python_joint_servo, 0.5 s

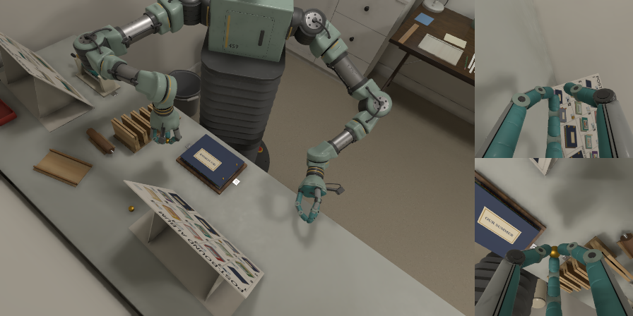R joints 81 46 -80 113 -133 119 -42, 450 -216 137, -2 0 -100, -37 -93 1, 12, tips 0 -13 146, 13 8 146, -12 7 146. L joints 56 54 -94 98 117 53 121, 643 284 90, 98 -17 -8, 11 16 98, 12, tips 0 27 147, 8 -4 147, -5 -3 145. Torso joints 362. Base. Camera 1060 -15 968, -57 4 -82, -10 99 12
right.servo_j([1.415, 0.802, -1.391, 1.978, -2.329, 2.072, -0.732])
right.gripper.move(0.012)
right.move_thumb(0.000, -0.013, 0.146)
right.move_index(0.013, 0.008, 0.146)
right.move_middle(-0.012, 0.007, 0.146)
left.servo_j([0.971, 0.947, -1.633, 1.714, 2.038, 0.921, 2.104])
left.gripper.move(0.012)
left.move_thumb(0.000, 0.027, 0.147)
left.move_index(0.008, -0.004, 0.147)
left.move_middle(-0.005, -0.003, 0.145)
torso.move(0.362)
base.move(0.000, 0.000, 0.000)

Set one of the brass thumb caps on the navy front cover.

right.servo_j([1.395, 0.430, -1.444, 1.712, -2.389, 2.021, -0.644])
right.gripper.move(0.000)
right.move_thumb(0.000, -0.002, 0.142)
right.move_index(0.000, 0.001, 0.139)
right.move_middle(0.001, -0.001, 0.138)
left.servo_j([0.970, 0.948, -1.632, 1.715, 2.037, 0.921, 2.105])
left.gripper.move(0.010)
left.move_index(0.007, -0.004, 0.147)
left.move_middle(-0.004, -0.002, 0.144)
